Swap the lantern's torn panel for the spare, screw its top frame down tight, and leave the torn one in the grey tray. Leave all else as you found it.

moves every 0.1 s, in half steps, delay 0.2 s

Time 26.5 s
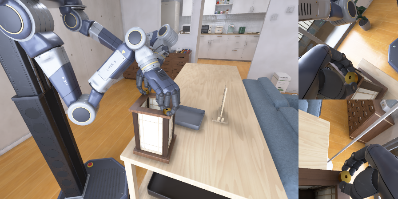C527 R511563354500600500571500429018t514530624i524564626m506562625r490540562l479540556e437565362 L493563394500600500570500571018t514471624i524439625m506437625r490460561l479460555e466534464

R498500502500412498500t503520494i498487496m500493497r500501497l500500498 L498498502500412500500i498511496r500499497l500499498
R498498502500410500500t503522492i498486495m500492496r500501497l500501498 L498498502500412500500
R498498502500410500500t503523492m500491496 L498498502500412500500
R498498502500410498500r500501498l500501499 L498498502500410500500r499499499l500499499
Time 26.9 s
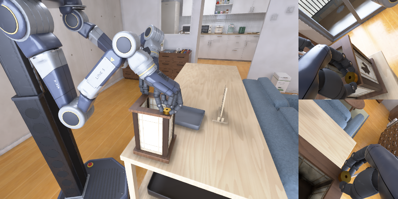C527 R511563354500600500599500484018t515530624i524564626m505562625r490540559l479540553e432567360 L493563394500600500515500599017t514470624i524439625m505437625r491460558l479460553e457546472

R498498502500410498500l500501499 L496498501500410500500
R498498502500412500500 L496498501500412500500
R497498504500412500500r499502499 L498498502502412500500t504478493i497512496r500498499l500500499e490508476
R497498504500410500500e549470456 L498498502502410500500
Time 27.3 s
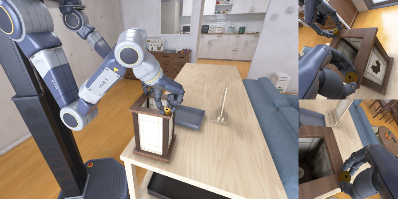C527 R511563354500600500587500550017t514530624i524563626m506562624r490542556l478541551e438564354 L493563394500600500450500587017t514470624i524438625m505437625r490459557l478458552e447554472

R497498504500410500500e541462434 L498498502502410500500
R499496504500412498500e529452410 L498498502500412500500
R497498504500418498500e522442400 L498498502500416500500
R496498501500432500500e521442418 L496498501502430500500
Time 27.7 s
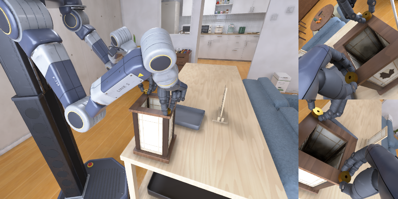C527 R511563354500600500537500593017t514530624i524563626m506562624r490543556l478542551e447558344 L493563394500600500407500537018t515470624i523438626m505437625r490457556l478458551e446555465

R496498501500450500500t502519494i498489497m500494498e520450445 L498498502502448500500t503482495i499510497m500508497
R496498501500472500500t501507498i499496499m500497499e512468468 L497498504502470500500t501493499i499504499m500503499
R495498503500494500500t500499500i500501500m500500499e502484480 L495498503502492500500t500501500i500499500m500499500
R498498502500528500500t500498500i500501500m500501500e476498475 L496500501502528500500t500502500i499498500m500498500
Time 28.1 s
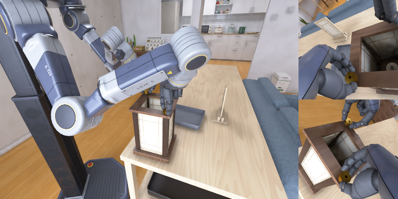C527 R511563354500600500486501599018t515530624i524564626m506562625r490543556l478542551e452546327 L494563394500600499401500486018t515470624i524438626m505437625r490457556l478458551e448552456

R498498502500562500500t500497500i500502500m500502500e447508466 L498500502500564500500t500503500i500497500m500497500
R495500503500590498500t500496500i500503500m500503500e430530485 L495500503500590500500t500503500i500496500m500496500
R497498506500606498500t501495500i500505499m500505500r500499502l500499501 L497498504500604500500t500505500i500494500m500496500r500501502l500501501
R499498506500612498500m501505500r500498506l501498505 L498498502500610500500t500503500m501497500r500502506l501502505
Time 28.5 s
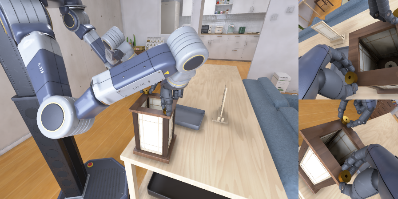C527 R511563354500600499503501600023t514528624i524566626m506565625r490543556l478542551e447545320 L493563394500600500400500504023t515473625i523435626m505434625r490457556l478458551e447553459

R499498504500612498500i500502500r500498504l500498504 L500498502498612500500r500502504l500501504
R500498502500612498500m501501500r500499507l501499506 L500498502498612502500r500503504l500501503
R500496502500610498500m500499500r500499505e473534550 L500498502498612502500r500502504l500500502
R498496502500610500500l501499504 L500498502498612500500
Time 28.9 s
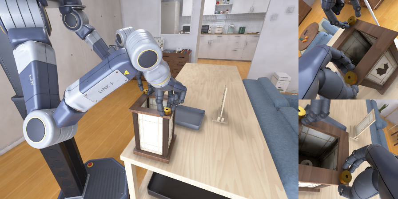C527 R511563354500600499575501566032t515524624i524571625m506571625r490541560l478540555e432556327 L493563394500600501433499575032t515477625i523430626m506430625r490459560l478460555e447555471

R498498502500610500500l500500502 L500498502498610500500l501500502
R497498504498612500500r500500501l500500501 L498498502498612502500r500499502
R497498504498610500500 L498498500498610502500l500500502
R500498502498590500500 L498496500498590502500l500500502
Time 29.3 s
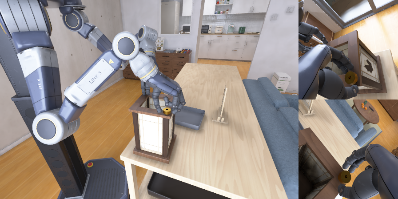C527 R511563354499600501599501489032t515523624i524570626m506570625r490540565l479539559e429562337 L493563395501600501510499599032t515477625i523430626m506430625r490461564l478460557e457546473

R498498502498570500500 L498496502500568500500
R498496502498554500500e541496532 L496498501500554500500
R497496504498530500500 L496498501500532500500
hold
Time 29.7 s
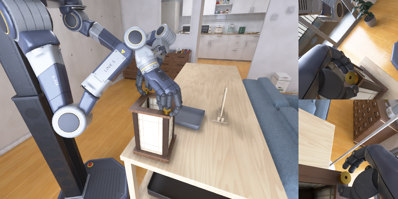C527 R511563354500600500570500429032t515523624i524570626m506570625r490540566l478539559e440560342 L494563394500600500571500571032t515477625i523430626m506430625r490460566l478461559e466534464

hold
R498500502500500500500
hold
hold
